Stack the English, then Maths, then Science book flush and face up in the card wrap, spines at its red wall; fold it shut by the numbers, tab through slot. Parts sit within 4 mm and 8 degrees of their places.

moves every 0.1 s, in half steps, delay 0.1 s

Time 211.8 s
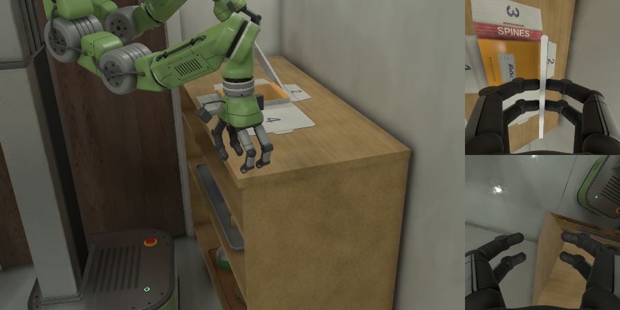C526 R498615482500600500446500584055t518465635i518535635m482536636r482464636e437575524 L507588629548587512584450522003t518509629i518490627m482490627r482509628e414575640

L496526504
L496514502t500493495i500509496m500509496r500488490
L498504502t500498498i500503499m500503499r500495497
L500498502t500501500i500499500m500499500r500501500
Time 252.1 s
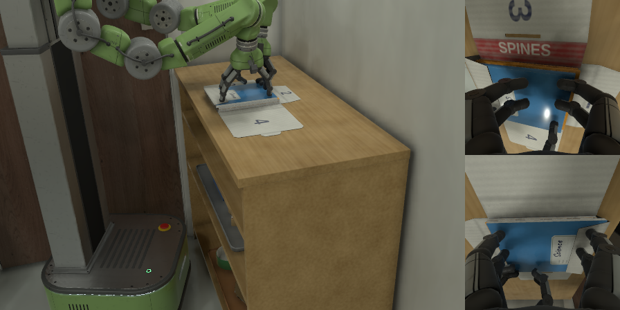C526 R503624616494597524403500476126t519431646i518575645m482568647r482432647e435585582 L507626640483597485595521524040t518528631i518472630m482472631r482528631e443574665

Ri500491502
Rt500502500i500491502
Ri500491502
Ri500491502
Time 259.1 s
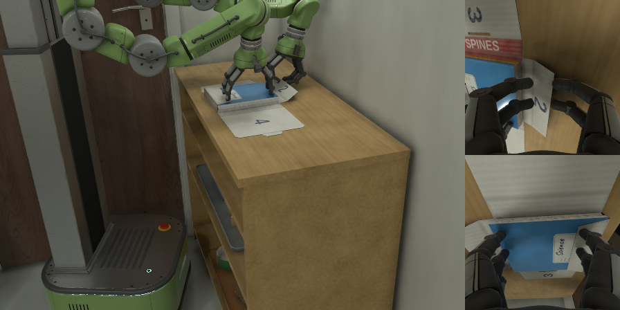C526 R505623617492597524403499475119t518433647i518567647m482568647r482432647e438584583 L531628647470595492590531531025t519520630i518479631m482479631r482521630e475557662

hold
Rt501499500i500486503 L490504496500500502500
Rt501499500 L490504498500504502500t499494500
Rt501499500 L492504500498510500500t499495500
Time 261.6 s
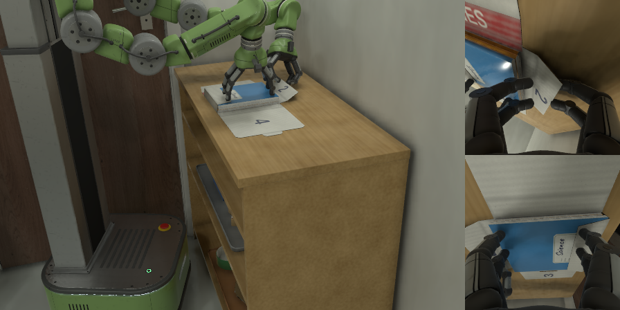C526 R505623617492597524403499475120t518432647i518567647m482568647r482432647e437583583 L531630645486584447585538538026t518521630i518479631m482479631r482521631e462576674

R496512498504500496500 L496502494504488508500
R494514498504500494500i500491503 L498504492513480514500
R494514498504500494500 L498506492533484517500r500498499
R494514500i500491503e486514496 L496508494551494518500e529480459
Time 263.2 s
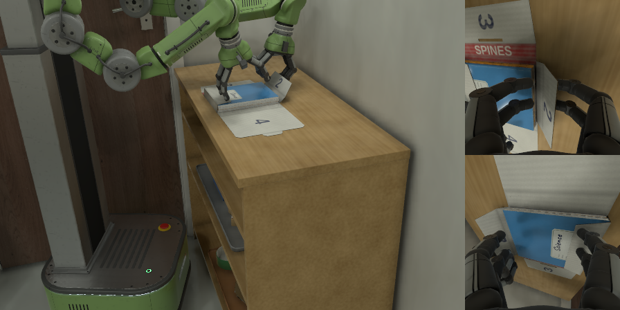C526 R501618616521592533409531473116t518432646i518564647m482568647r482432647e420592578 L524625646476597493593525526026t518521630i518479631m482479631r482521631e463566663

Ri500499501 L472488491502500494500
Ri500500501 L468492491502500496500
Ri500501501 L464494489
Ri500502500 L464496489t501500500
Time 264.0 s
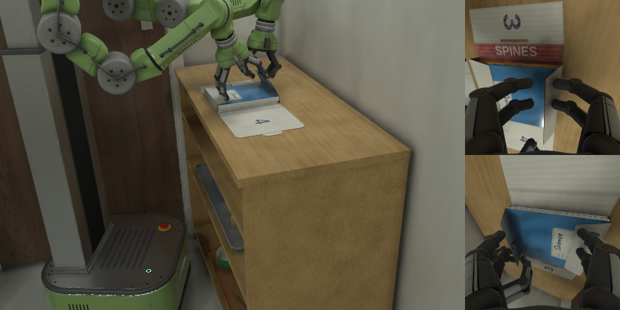C526 R501617616526590534410536473116t518432646i518565647m482568647r482432647e417593578 L511622642480598494594521527027t519522630i518479631m482479631r482522631e449570662

Ri500505499e480512495 L484512495496500512500r500498500e506482500
Ri500505499 L486514498498500510500
R500520500502500500500i500505499 L488516498t499500501r500498500
R504524500500500506500i500506499 L492514496498500502500
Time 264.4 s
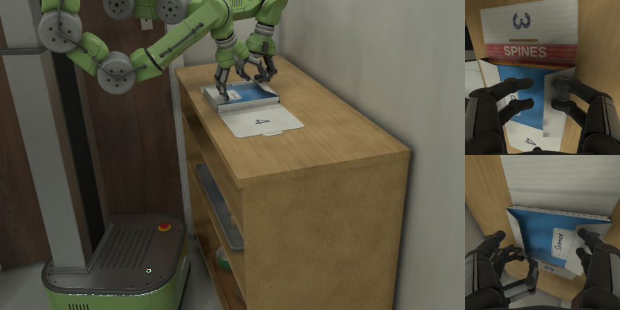C526 R501617616526590534411536473117t518432646i518565647m482568647r482432647e417593578 L508624641471595492592530526026t519521630i518479631m482479631r482522630e450567662

R506526502500500512500i500507499 L494512498494498492500
R506528502497500516500 L496510500491496482500t500501500e462530513
R506528502497500518500i500507499 L498508500491496482500r500501500e462528513
R504528502497500516500 L498504500492496488500e474520509
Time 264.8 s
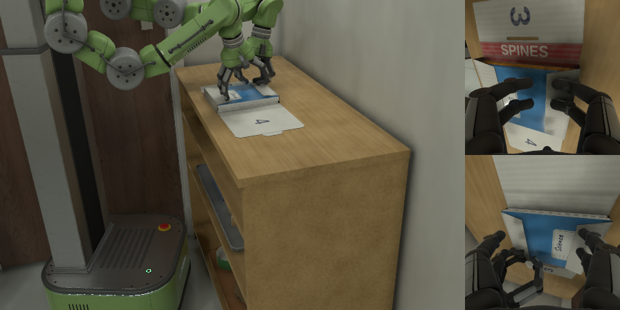C526 R502619617515594532407524473118t518432646i518567647m482568647r482432647e424590580 L507626641477597488593525526025t518520630i518479631m482479631r482520630e446571664

R502528500497500516500
R500528500497500516500i500506498 Lt500502501
R500526500498500512500
R498520498498500508500 Lt501502502
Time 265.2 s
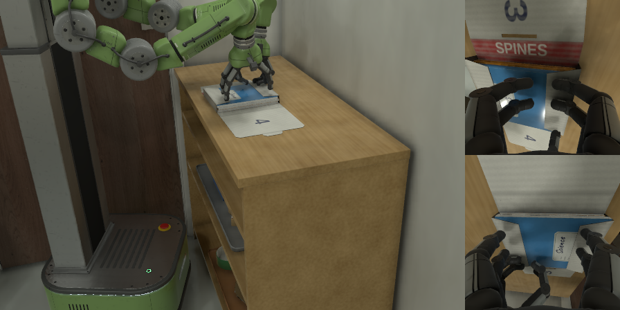C526 R504622617500596528404508472123t518432646i518571646m482568647r482432647e433585582 L507627641483597484594521527026t518520630i518479631m482479631r482521630e442573665

R498516498500500504500i500499501 L498502500
R498512498500500502500i500497501
Ri500495502 Lt500501501
Rt501500501i500494502
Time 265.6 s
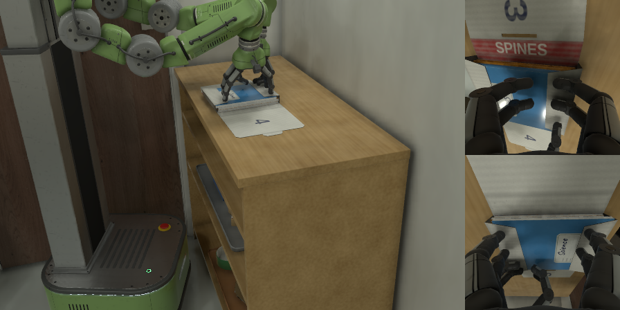C526 R504623617494596526404501472126t518431646i518574645m482568647r482432647e436583583 L507626641483597485594521527027t519522631i518479631m482479631r482521630e442573665

Rt501501501i500493502
Ri500492502
Rt501501501i500491503
R498508498502500498500t501504502i500490504m500495501r500504501 L500502500
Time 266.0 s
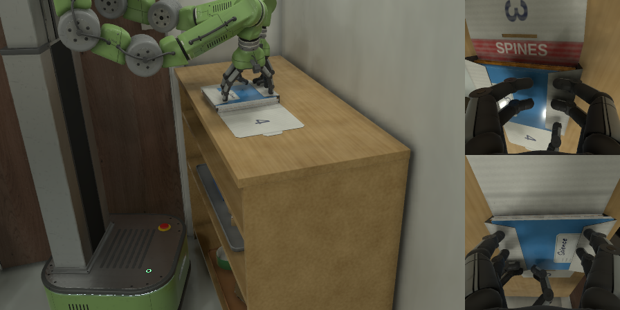C526 R504623617494596526404502472126t518431646i518574645m482568647r482432647e436583583 L507626641483597485594521527027t519522631i518479631m482479631r482521630e442573665

R496508498502500494500t500506502i500487505m500492502r500507502 L500500500t499500501
R496506498502500492500i500487504 L500498500
R496506498502500492500i500487504
Rt500496498i500493502m500507498r500495498 L498498500
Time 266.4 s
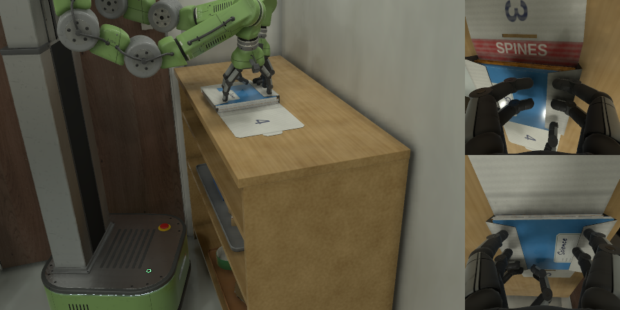C526 R504623617496596526404504472122t518437648i518574645m482561649r482437649e435584582 L507626641483597484594521527026t518521631i518479631m482479631r482521630e442573665

Ri500492502
Ri500491502
Ri500489503 Lt501500500
Ri500488504
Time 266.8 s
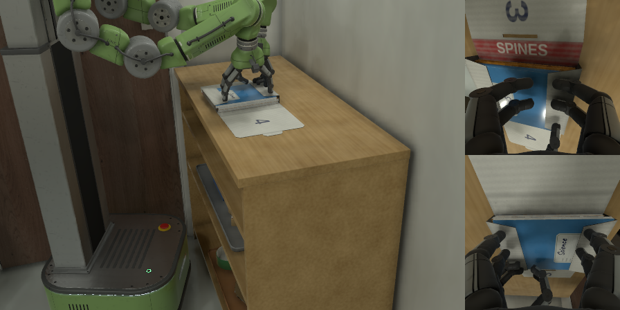C526 R504623617497596526404504472126t518432646i518574644m482568647r482432647e434584582 L507626641483597484594521527026t518521631i518479631m482479631r482521630e442573665

Ri500487504
R496506498502498494500i500486505 Lt500501500
Ri500485505
R498508500i500484505 Lt500501500
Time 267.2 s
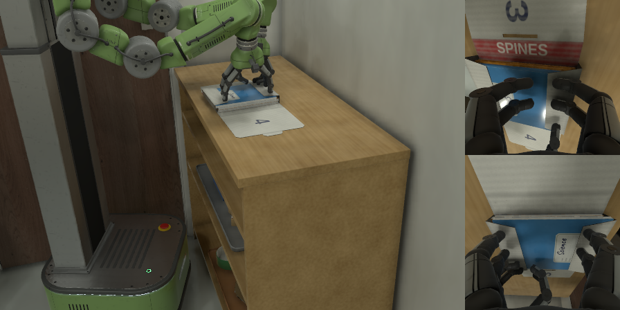C526 R504623617497596526404504472125t518432646i518573645m482568647r482432647e434584582 L507626641483597484594521527026t519521631i518479631m482479631r482521630e442573665

Ri500483505
Ri500482505
Ri500481505
Ri500480505 Lt499500500
hold
Ri500479505
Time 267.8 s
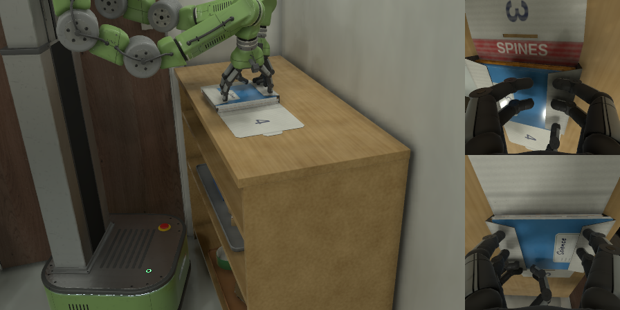C526 R503623617496596526404504472125t518432646i518573645m482568647r482432647e434584582 L507626641483597484594521527026t518521630i518479631m482479631r482521630e442573665

Ri500478505
Ri500477506
Ri500477506
R502508500i500476506
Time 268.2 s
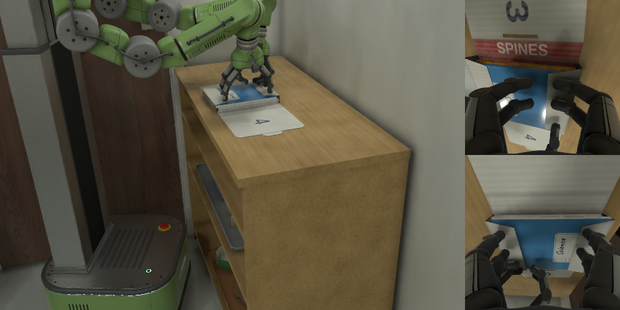C526 R503623617496596526404504472124t518432646i518572645m482568647r482432647e434584582 L507626641483597484594521527026t518521630i518479631m482479631r482521630e442573665

Ri500475505
R502508500i500475505
R502508500i500475505
hold
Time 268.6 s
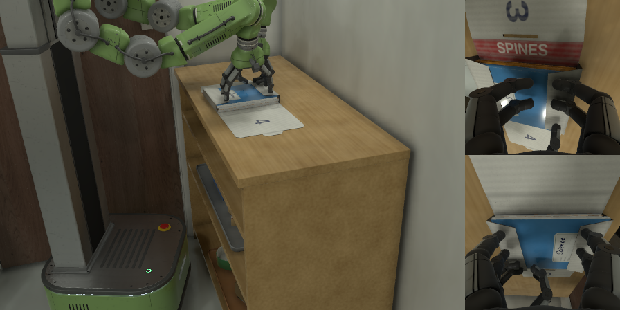C526 R504622617496596526404504472122t518432646i518569646m482568647r482432647e435584582 L507626641483597484594521527026t518521630i518479631m482479631r482521630e442573665

R502510500i500476504 Lt501501501
hold
hold
R500510500i500478504
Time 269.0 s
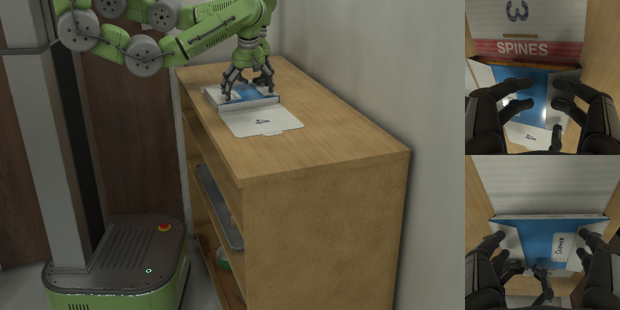C526 R504622617496596526404504472119t518432646i518567647m482568647r482432647e435584583 L507626641483597484594521527027t519521631i518479631m482479631r482521630e442573665

hold
Ri500479504
Lt500500501
hold
Ri500480504
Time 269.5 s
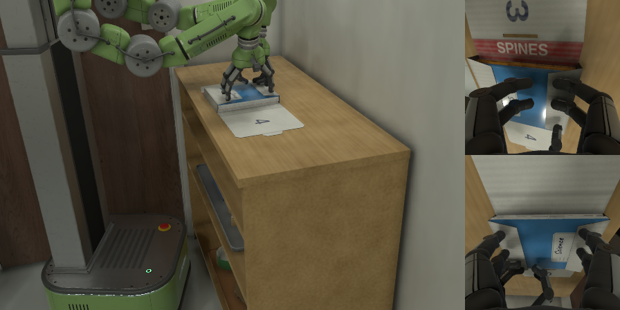C526 R504622617496596526404504472119t518432646i518567647m482568647r482432647e435584583 L507626641483597484594521527026t519521631i518479631m482479631r482521630e442573665

hold
hold
R500512500502500496500
R500514500502500500500i500481504
R500514500502500500500
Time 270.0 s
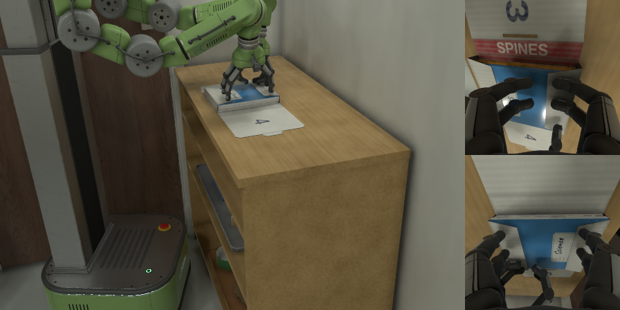C526 R504622617495597526404503472119t518432646i518567647m482568647r482432647e436583583 L507626641483597484594521527026t519521631i518479631m482479631r482521630e442573665

R498514500502498500500 L500500502t499504500i500497500m500496500r500503500
Ri500482505 L498492506t499509501i500493500m500493500r500506500
R498512500502500496500t500501501i500483504 L495484516t500506499r500506500
L489476540
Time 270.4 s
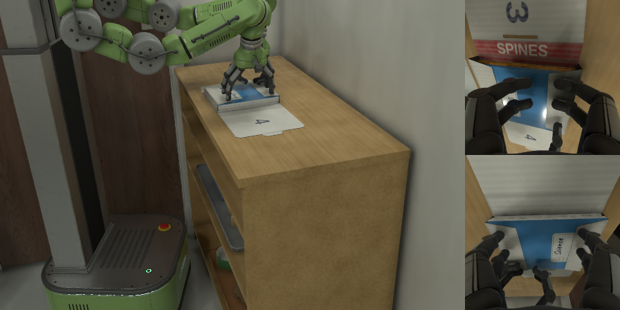C526 R504623617492596525404500472119t518431646i518566647m482568647r482432647e437582583 L506626641483597484594521527033t518525631i518476631m482476631r482524631e442573665

R496514502500500496500i500484503 L480476561500498500500
R496514504494500494500t501502501 L477482573502484500500
R496514504486498492500i500485503 L478492569502470500500
R496516506480500489500t501503501 L482500547504456498500
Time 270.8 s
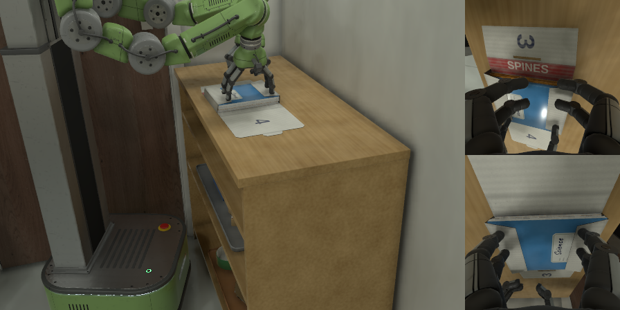C526 R504623617493597523404500472119t518431646i518566648m482568647r482432647e437582584 L503621653484597484593521532040t518528630i518472631m482472631r482528631e437571669

R496516506476500489500i500486503 L487506524506446498500
R496516506478500489500t500503501i500486503 L490508512506442500500
R496516504482500489500i500487503 L492508512506442500500
R496516502490500494500 L492506512506444500500
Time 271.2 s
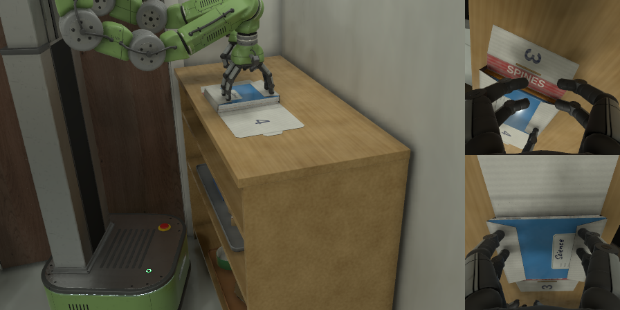C526 R504624618498600505404500471119t519431647i518566648m482568647r482432647e436581588 L500622660492598482575518564040t518528630i518472631m482472631r482528631e430576671

R496516500i500487503 L492506512506444500500
Ri500488502 L490508512506442502500
L490508512506442502500
Rt499503500i500489502 L492506512504442502500
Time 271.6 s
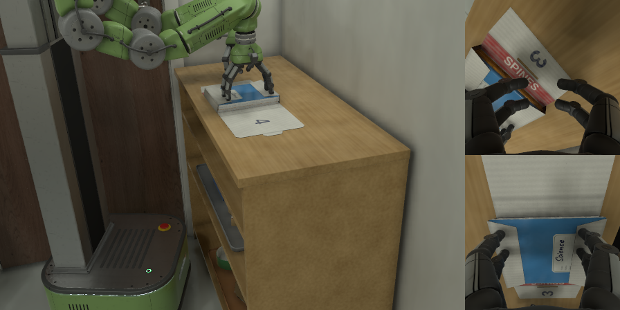C526 R504624618500600500404500471119t519432647i518566647m482568647r482432646e436581589 L498623663498599484541515590040t518528630i518472631m482472631r482528631e425581672

L492506512504442502500
L492508512504442504500
Ri500490503 L492508512504444504500e490508500
L492506512504446504500e492506500
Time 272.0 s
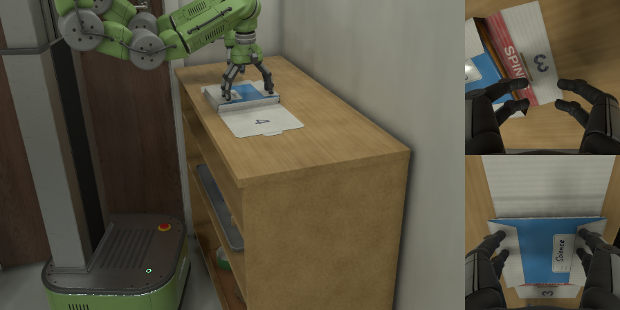C526 R504624618500600500404500471118t518433646i518566647m482568647r482432646e436581589 L497625665503599488499512599040t518528630i518472631m482472631r482528631e422585672

L492506512504450504500e492506500
Rt500501501 L494504508502462504500
Ri500491502 L498502506502476502500
L500502502500488500500
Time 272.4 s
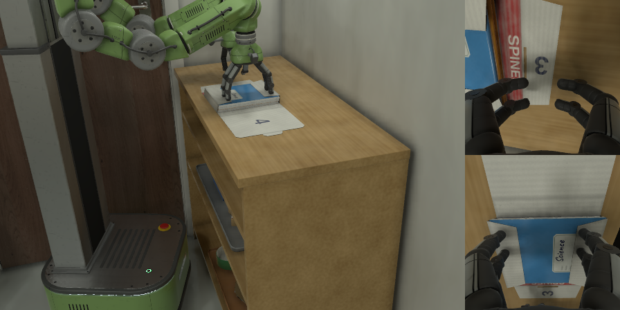C526 R504624618500600500404500471118t518433646i518567647m482568647r482432646e436581589 L495626668504600491465510593040t518528630i518472631m482472631r482528631e420587672

L500500500500496500500
Ri500492503r500501501
hold
L498500498
